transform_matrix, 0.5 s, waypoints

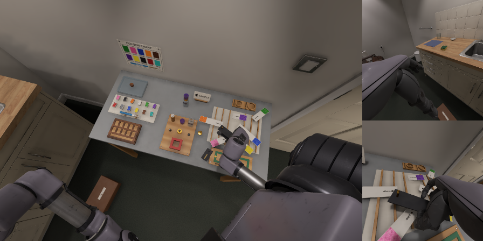R 173 -394 55, 16 -3 -99, -13 -99 1, 18, tips 15 23 109, 23 67 110, 5 45 63, -12 43 56, -28 40 51. L 509 394 335, 40 14 -91, 12 -99 -10, 96, tips 15 12 123, 26 -105 124, 5 -106 125, -16 -106 122, -40 -102 103. Base. Camera 200 -39 887, 26 -26 -93, -71 -71 0
right matrix: 0.978 -0.126 0.163 0.173 -0.123 -0.992 -0.030 -0.394 0.166 0.010 -0.986 0.055; gripper: 0.018; thumb: 0.015 0.023 0.109; index: 0.023 0.067 0.110; middle: 0.005 0.045 0.063; ring: -0.012 0.043 0.056; little: -0.028 0.040 0.051
left matrix: 0.910 0.124 0.396 0.509 0.074 -0.988 0.139 0.394 0.408 -0.098 -0.908 0.335; gripper: 0.096; thumb: 0.015 0.012 0.123; index: 0.026 -0.105 0.124; middle: 0.005 -0.106 0.125; ring: -0.016 -0.106 0.122; little: -0.040 -0.102 0.103
base: 0.000 0.000 0.000

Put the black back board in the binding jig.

right matrix: 0.913 0.359 0.194 0.091 0.349 -0.933 0.081 -0.312 0.210 -0.006 -0.978 0.043; gripper: 0.003; thumb: 0.016 0.034 0.106; index: 0.022 0.057 0.106; ring: -0.012 0.043 0.057; little: -0.027 0.040 0.052
left matrix: 0.910 0.124 0.397 0.509 0.073 -0.988 0.139 0.394 0.409 -0.098 -0.907 0.335
